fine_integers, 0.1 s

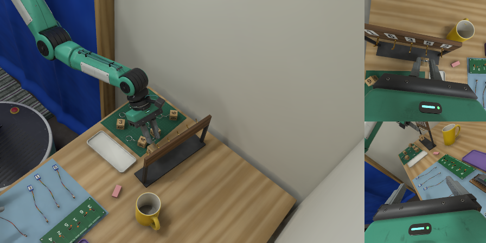R 616 -289 963, 37 81 -45, 82 -51 -24, 110. L 857 146 953, 54 -14 -83, -25 -97 0, 24. Camera 1202 -455 1963, -24 56 -79, 83 55 14
61625,-28894,96302,-20162,-9326,-10360,11000,85655,14553,95261,29151,-3668,8868,2379

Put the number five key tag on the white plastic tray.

61620,-28894,96304,-20168,-9338,-10372,11000,84331,14902,95858,29142,-3664,8859,0
